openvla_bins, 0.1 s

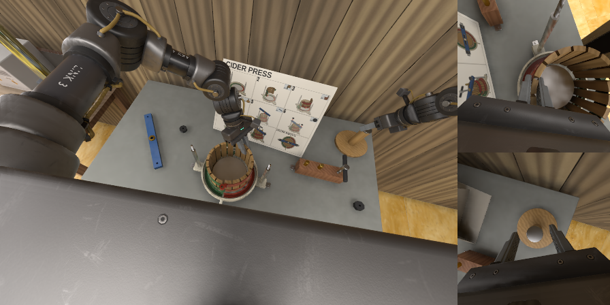R 581 -106 720, -9 12 99, 97 -21 11, 62. L 65 -12 676, 33 71 62, -72 61 -31, 12. Base. Camera 1498, 0 -46 -89

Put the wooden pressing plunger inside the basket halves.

128 129 130 128 128 127 143 128 129 130 128 128 128 0 128 128 128
